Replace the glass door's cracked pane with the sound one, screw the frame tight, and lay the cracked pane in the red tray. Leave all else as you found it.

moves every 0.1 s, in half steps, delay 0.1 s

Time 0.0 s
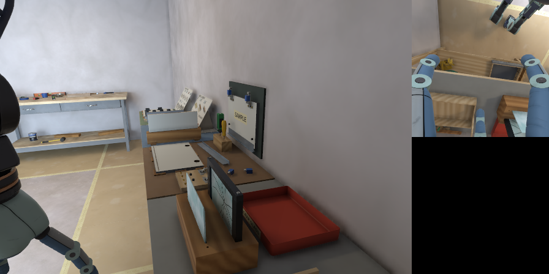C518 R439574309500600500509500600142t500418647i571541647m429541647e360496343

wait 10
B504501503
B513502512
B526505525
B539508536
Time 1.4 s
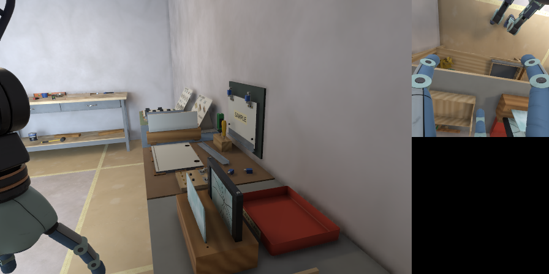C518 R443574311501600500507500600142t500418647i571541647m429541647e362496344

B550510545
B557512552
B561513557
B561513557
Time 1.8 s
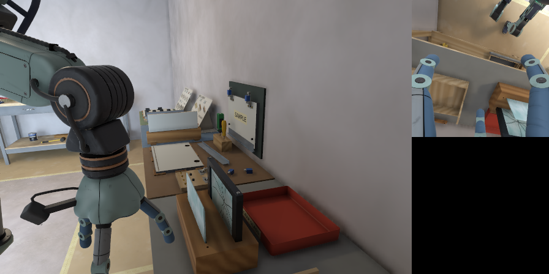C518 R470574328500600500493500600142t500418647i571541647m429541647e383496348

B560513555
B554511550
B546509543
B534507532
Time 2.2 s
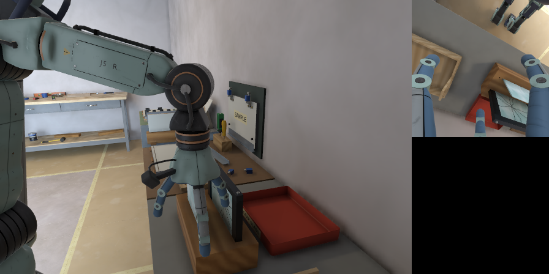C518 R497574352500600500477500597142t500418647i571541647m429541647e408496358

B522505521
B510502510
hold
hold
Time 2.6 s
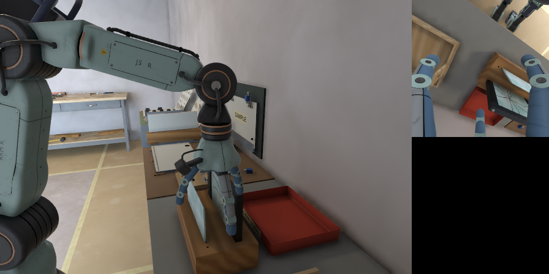C518 R505574361500600500471501596142t500418647i571541647m429541647e418496364

hold
hold
hold
hold
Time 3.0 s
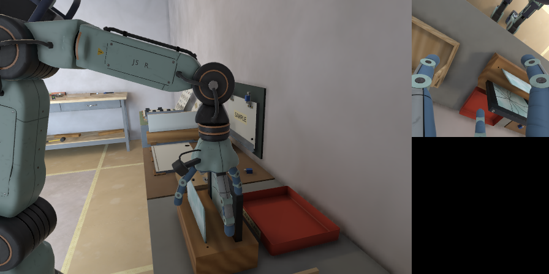C518 R504574360500600500472500596142t500418647i571541647m429541647e418496363

hold
R504500508500532500500t500511500i491495500m509495500
R509502516500566500500t500512500i490494500m510494500
R511502521500586500500t500511500i491495500m509495500
R513502524500598500500t500507499i491495499m509495499
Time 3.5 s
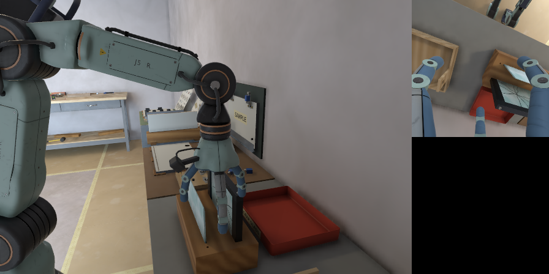C518 R505574362500600500495500600129t500427647i563536647m437536647e419496364

R512504526500604500500t500506500i491495500m509495500
R512504526500606500500t500505500i491495500m509495500
R513502524500604500500t500506500i490494500m510494500
R513502524501606498500t500507500i490494500m510494500
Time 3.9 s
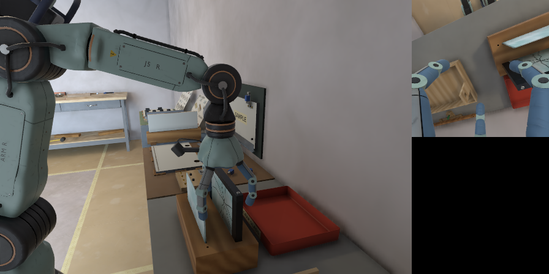C518 R507575368500600499565500576108t500436647i553531647m447531647e421497364

R514504526501606498500t500508500i490494500m510494500
R514504526500606500500t500508500i490494498m510494498
R513502524500604500500t500508500i490494494m510494494
R513502524500606500500t500508500i490494490m510494490
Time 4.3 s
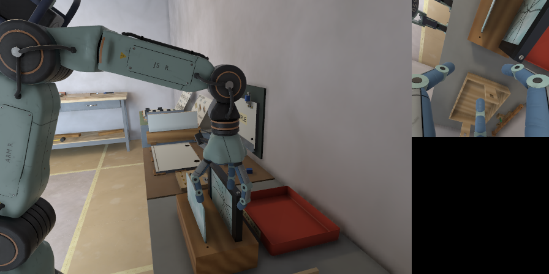C518 R510575373500600499600500507083t500445647i541524646m459524646e425498365

R512504526501606498500t500508500i489494488m511494488
R514504526501606498500t500512494i490494492m510494492
R514502526501606498500t500512490i490495495m510495495
R513502524500604500500t500512488i492495498m509495498
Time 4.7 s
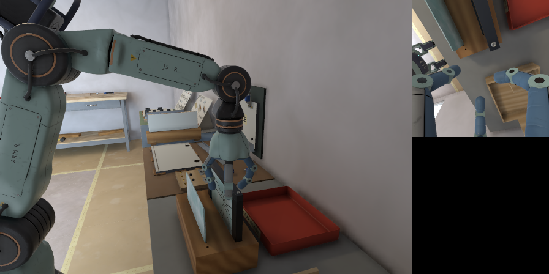C518 R513576379500600499575499434055t500456646i527516634m473516634e428499366

R513504524500606500500t500511491i489494499m511494499
R513502524500604500500t500509495i490494500m509494500
R512504526500606500500t500507498i496498500m504497500
R512502526501606498500t500505500i497498500m503498500
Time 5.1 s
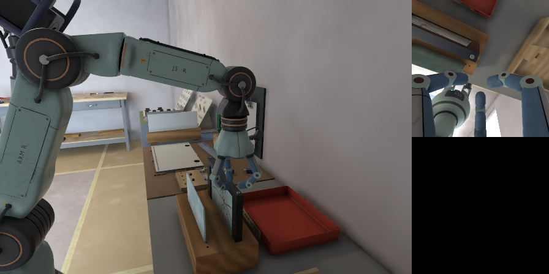C518 R516576384499600499506499400027t500471633i516509633m484509633e432501368

R514502526501606498500t500504500i498499500m502499500
R512504526500602500500t500508500
R511504521500594500500
R510502519500580500500t500506500
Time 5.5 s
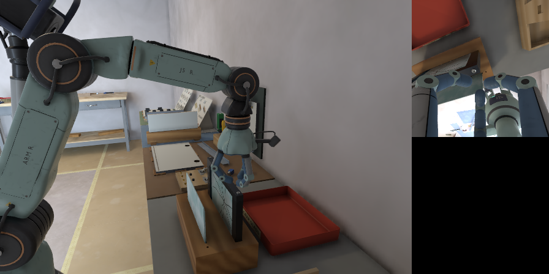C518 R519577390500600500434499424018t500478633i513507633m487507633e435502369

R507500511500546500500t500502500
Rt500502498i496497497m505498497
R500500500501502498500t500503500i500500499m500501500
Rt500503499i496498498m504498498
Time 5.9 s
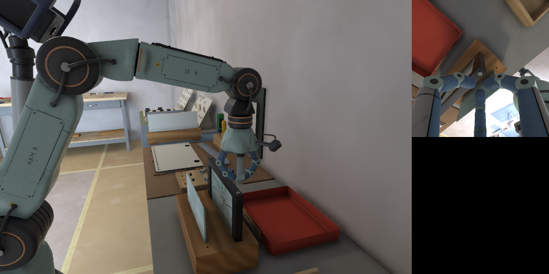C518 R520577392499600500411499454012t500484632i512507632m488507632e437503370

Rt500501501i502501501m498501501
R500502500
R500510500
R501518498
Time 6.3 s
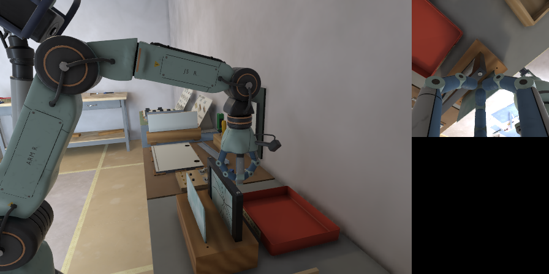C518 R520578392500600500411500454010t500486632i511506632m489507632e436503370

R501528498
R503534499
R502530501499502502500
R502520501
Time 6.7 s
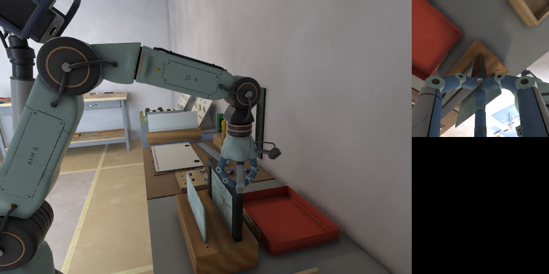C518 R520583392500600500411500454012t500486633i512507632m488507632e437504370

R500514500500500500500
R498510499
R498506499
hold
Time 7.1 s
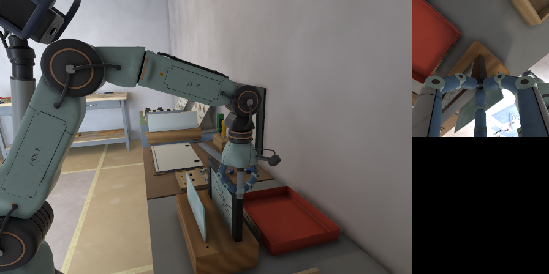C518 R520587392499600500411499454012t500486633i512507632m488507632e438504371

hold
Rt500505500i496498500m504498500
R500498500
Rt500505500m504497500
Rt500499500i496498500m504497500
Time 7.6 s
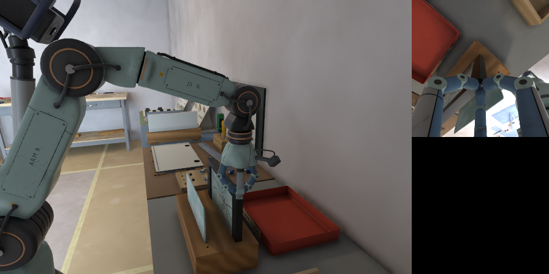C518 R520587392500600500411500454006t500489633i510506632m490506632e438504371

Rt500499500i496498501m499500500
R500502500500492500500
R502502501502454501500t500502499i499499499m502499498
R502502501502412501500t500504498i497498497m506497497
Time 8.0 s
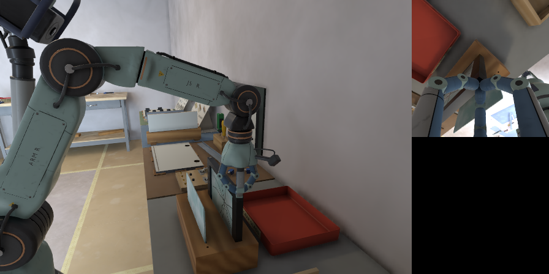C518 R520586392500600500412500452003t500489633i507504633m491505633e438504371

R499502502500392500500
R499502502501388498500t500504498i496497497m506497497
R500502500503386499500i495496496m506496496
R500502500502388501500t500505497i494495495m507496495
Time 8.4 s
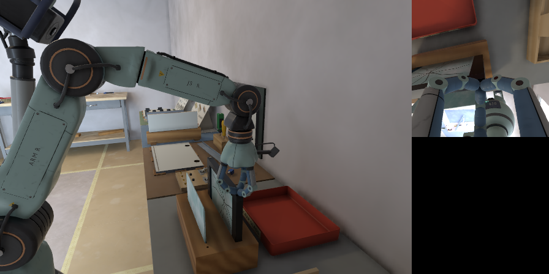C518 R520586392500600500466500406003t500490633i507505633m492505633e438504371

R500502500500388500500i493495494
R500502500500388500500
R500502500500390500500
R500502500502388501500
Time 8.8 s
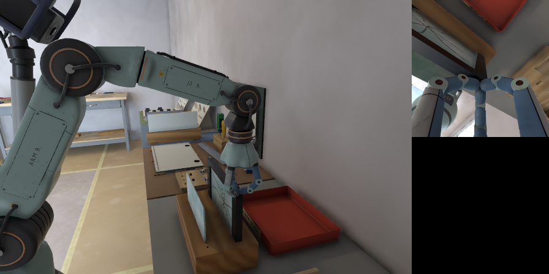C518 R520586392500600500547500412003t500490633i507505633m492505633e438504371

R500502500502390501500
R500502500501390498500
R500502500501386498500
R501502498500386500500
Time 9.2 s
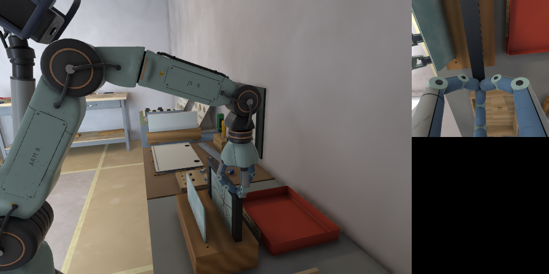C518 R520586392500600500597500475003t500490633i507504633m492505633e438504371

R501502498500388500500
R501502498502390501500
R501502498502388501500
R501502496500390500500
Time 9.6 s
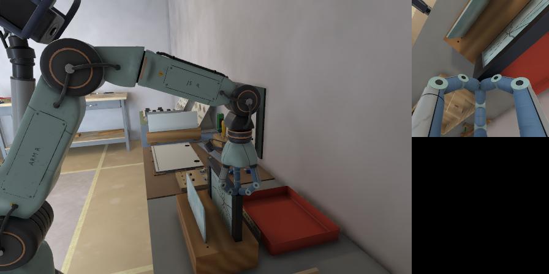C518 R520586392500600501583500556002t500490633i507504633m492505633e438504371

R501502496500390500500
R501502498500390500500
R500502496501390498500i493495494m508496494
R500502496501388498500
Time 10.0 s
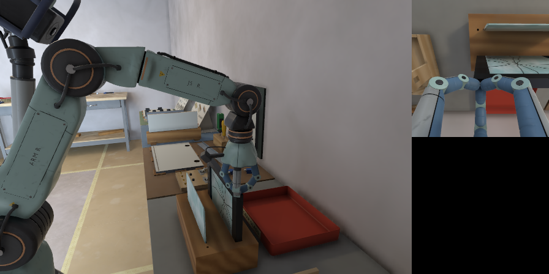C518 R520586392499600500514500599003t500490633i508505633m492505633e439504371

R501502496500388500500
R501502498500388500500
R501502498500388500500
R501502498502388501500t500503498i495496496m506496496
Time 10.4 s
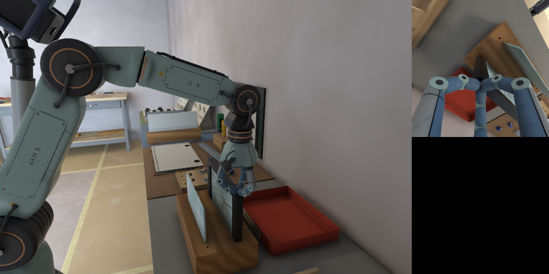C518 R520586392500600500436500577003t500490633i508505633m492505633e438504371

R501502498502388501500t500501500i498498499m502499499
R501502498501396498500t500499500i501501500m499501500
R501504498501434498500t500497500i503502500m497502500
R501502498500474500500t500495500i504502500m496502500
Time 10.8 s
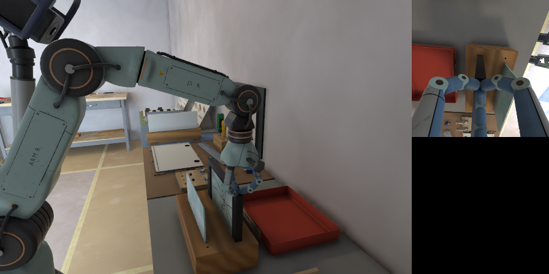C518 R520586392500600500400500507003t500490633i507505633m492505633e438504370

Rm497502500
Rt500499500i503501500
R500500500500510500500
R500500500500548500500m499500500
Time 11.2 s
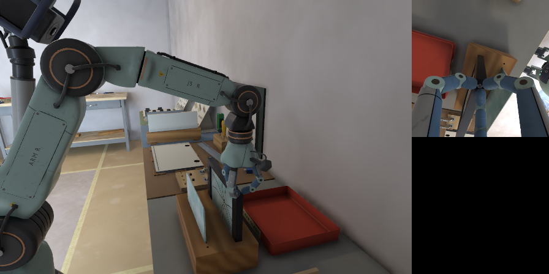C518 R520586392500600500400500495011t500485633i511507633m488507632e438504370

R500500500500588500500
R500500500500608500500
R500500500497610501500
R500500500497612501500
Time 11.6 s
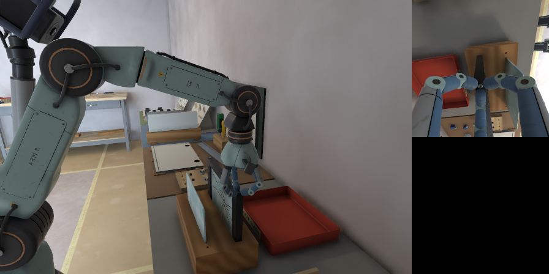C518 R520587392500600501412500548012t500486633i512507633m488507633e438504370

R501500503500610500500
R500500500500612500500
R500500500499612502500
R500500500499612502500
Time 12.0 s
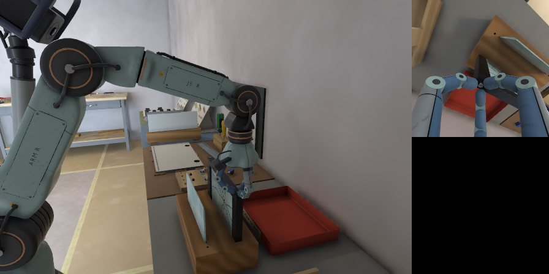C518 R520586392500600500477500597012t500486633i512507633m488507633e438504370

R500500500498614499500
R500500500498610499500
R500500500500612500500
R500500500500612500500
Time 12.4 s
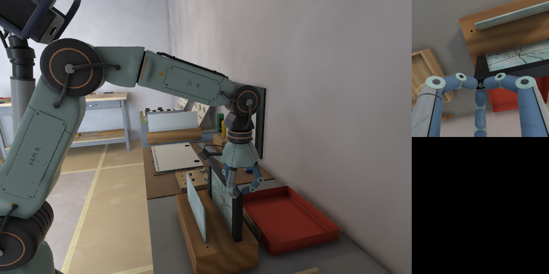C518 R520586392500600500556500583012t500486633i512507633m488507633e438504371

R500500500499612502500
R500500500499610502500
R500502500500612500500
R500500500498610499500
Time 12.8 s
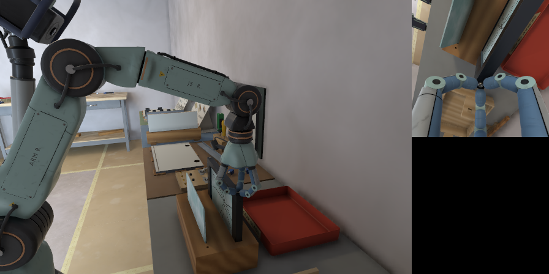C518 R520586392499600500599501513012t500486633i512507633m488507633e439504371

R500500500498612499500
R500500500500614500500
R500500500500612500500
R500500500500610500500
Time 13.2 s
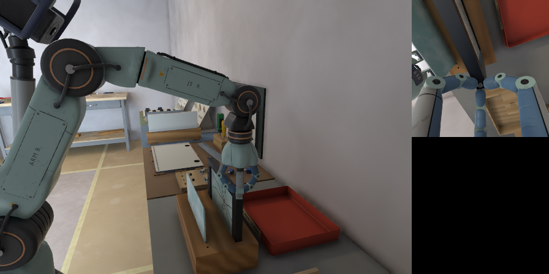C518 R520587392500600500576500435012t500486633i512507633m488507633e438504371

R500500500500612500500
R500500500499610502500
R500500500497612501500
R500500500498612499500
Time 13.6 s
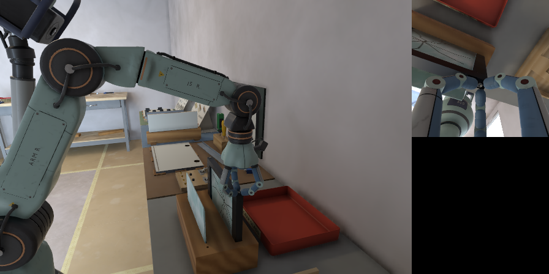C518 R520587392499600501504501400012t500486633i512507633m488507633e438504370

R500500500500610500500t500505500i496497500m504497500
R500500500500612500500
R500500500497604501500t500505500i495497500m504497500
R500500500499564502500t500499500i495497500m502499500
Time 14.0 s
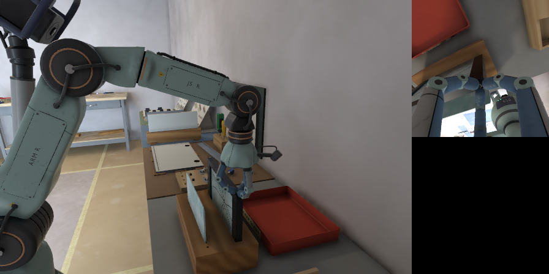C518 R521587392500600501428500431006t500490633i510506633m490506633e438504370

R500502500500524500500i497499500m500500499
Rt500503498i497499497m503498497
Rt500505497i496498495m506497496
Ri496498496
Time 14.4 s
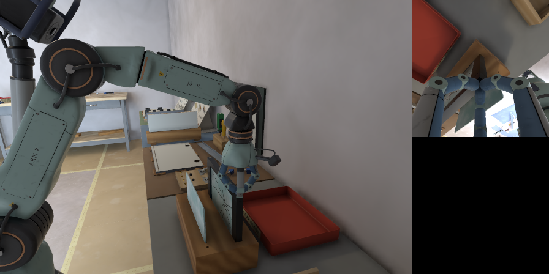C518 R520586392500600500411500455003t500489633i508504633m491505632e438504370

R500502500500492500500t500504498m505497497
R500502500500452500500i495497497
R500502500500412500500i494497496m506496496
R500502500500392500500t500505497m507496495
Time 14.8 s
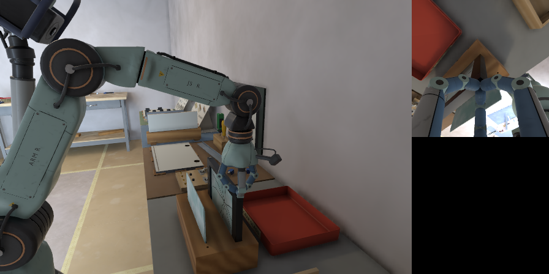C518 R520586392500600500418500442003t500490632i508504632m491505632e438504371

R500502500502386501500t500506497i493496495m508495495
R500502500502384501500
R500502500503386499500
R498502499501386498500
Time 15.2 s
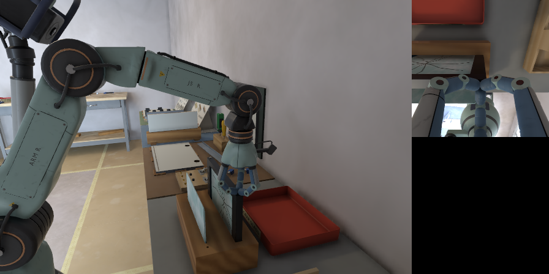C518 R521586392499600500486500401003t500491633i508504632m491505632e439504371

R499502497500386500500
R501502498500386500500
R503502499502384501500
R501502498502386501500
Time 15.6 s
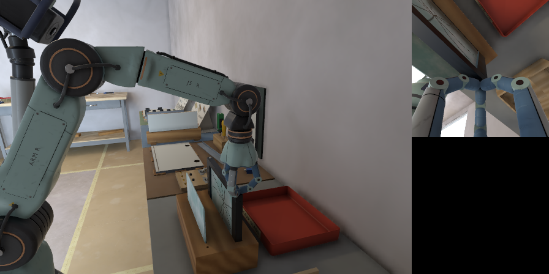C518 R520586392500600500564500423003t500491633i508504633m491505633e438504371

R501502498500386500500
R499502497501386498500
R501502498502386501500
R501502498500386500500
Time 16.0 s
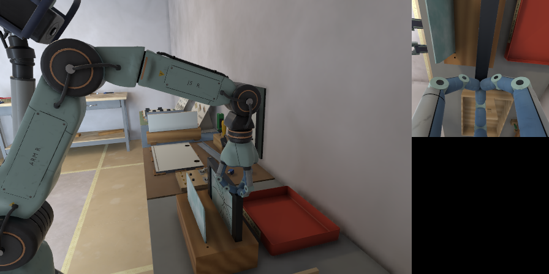C518 R520586392500600500600500496003t500491633i508504633m491505633e438504371

R501502498500388500500
R499502497500388500500
R501502498502386501500
R501502498502386501500t500505496i493497496m507495494
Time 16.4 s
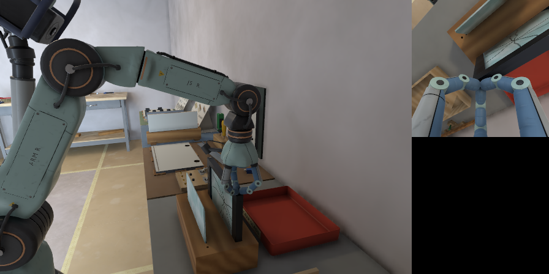C518 R520586392500600500570500571003t500491633i508504633m492506633e438504371

R501502498501390498500
R501502498501390498500
R501502498500388500500
R501502498500388500500
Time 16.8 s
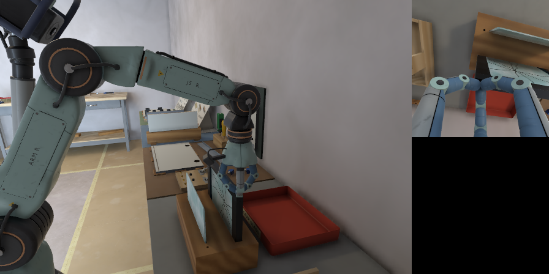C518 R520586392500600500493500600003t500491633i508504633m491506633e438504370

R501502498500388500500
R500502500502390501500
R500502500502386501500t500504497i495497496m506496495
R500502500501390498500t500502499i498499499m502499499
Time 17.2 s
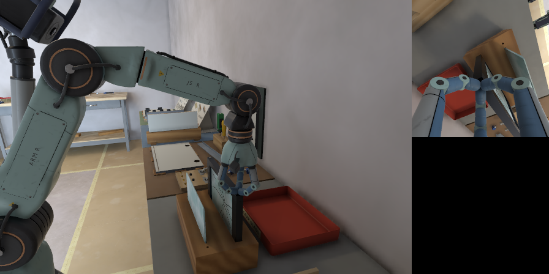C518 R520586392499600500421499562003t500491633i508504633m491505633e438504371

R500502500501396498500t500499500i501501500m499501500
R500502500500436500500t500497500i503502500m497502500
R500502500500476500500t500495500i504502500m496503500
R500502500500496500500m497502500
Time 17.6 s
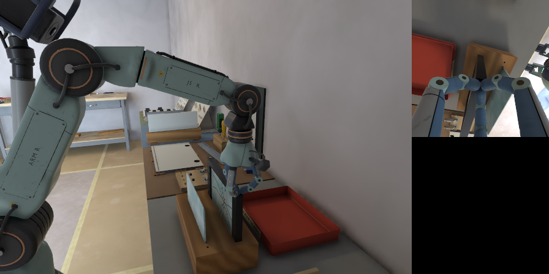C518 R520586392500600500400500498005t500490632i509505633m490506632e438504371

R500500500i503501500m499500500
R500500500500508500500
R500500500500546500500
R500500500500588500500
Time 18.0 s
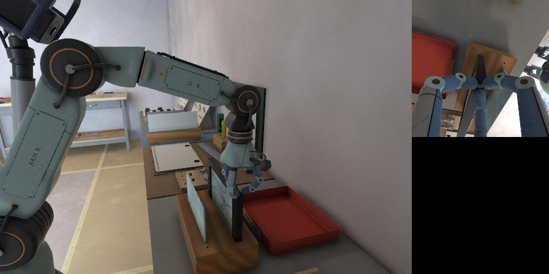C518 R520586392499600500400499498012t500486633i512507633m488507632e438504371

R500500500500608500500
R500500500500610500500
R500500500497610501500
R500500500497612501500
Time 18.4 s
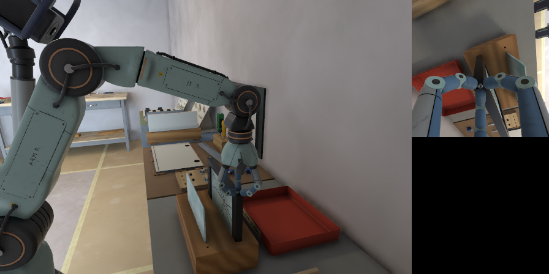C518 R520587392500600501424499565012t500486633i513507633m488507632e438504370

R502500501500612500500
R500500500500612500500
R500500500499612502500
R500500500499612502500
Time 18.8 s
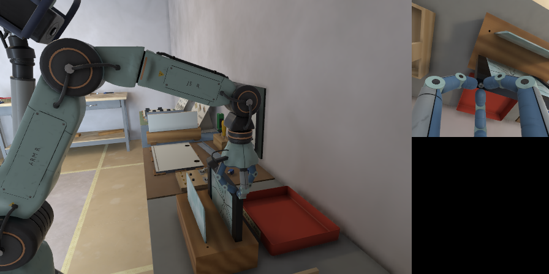C518 R520586392500600500498500600012t500486633i513507633m488507632e438504370

R500500500500612500500
R500500500498612499500
R500500500497612501500
R500500500499612502500
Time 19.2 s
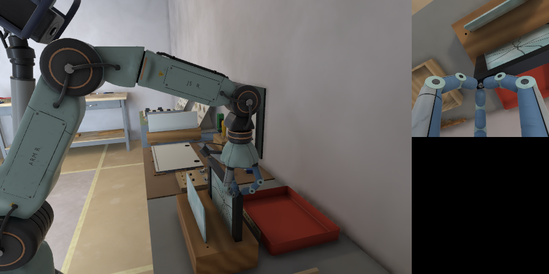C518 R520586392500600500572500569012t500486633i513507633m488507632e438504370

R500500500500612500500
R500500500500614500500
R500500500500612500500
R500500500498610499500
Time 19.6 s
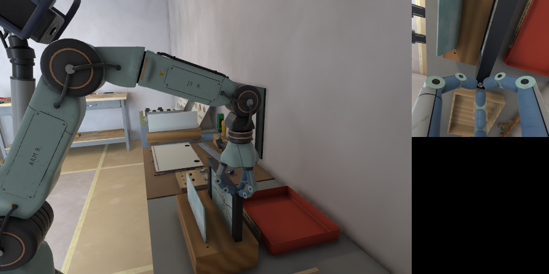C518 R520586392499600500600501492012t500486633i513507633m488507632e438504371

R500500500498612499500
R500500500500612500500
R500500500500610500500
R500500500499610502500
